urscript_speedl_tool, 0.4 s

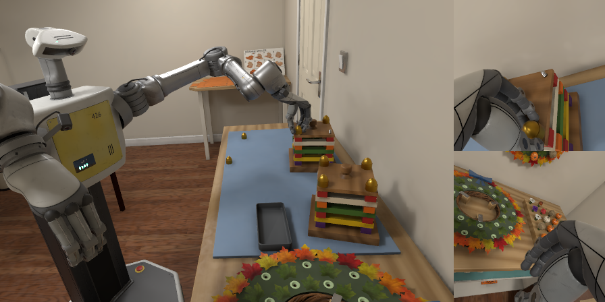R -248 298 351, 0 100 0, 79 0 -61, 30, tips 15 28 134, 25 73 135, 7 74 135, -11 74 132. L 226 387 986, 0 100 -1, -92 -1 -38, 21, tips 15 -31 135, 25 -68 135, 7 -68 136, -12 -69 132. Base. Camera 558, -3 42 91, 100 8 0

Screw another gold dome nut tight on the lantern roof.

speedl(in_tool([0.000, 0.000, 0.000, 0.00, 0.00, 0.00]), a=5) # right
rq_move(181) # right
set_thumb([0.000, 0.000, 0.000]) # right
set_index([0.000, 0.000, 0.000]) # right
set_middle([0.000, 0.000, 0.000]) # right
set_ring([0.000, 0.000, 0.000]) # right
speedl(in_tool([0.001, 0.001, -0.001, 0.01, 0.00, 0.25]), a=5) # left
rq_move(243) # left
set_thumb([0.001, -0.016, -0.009]) # left
set_index([-0.003, 0.010, -0.004]) # left
set_middle([0.000, 0.009, -0.004]) # left
set_ring([0.000, 0.008, 0.002]) # left
set_base([0.000, 0.000, 0.000])
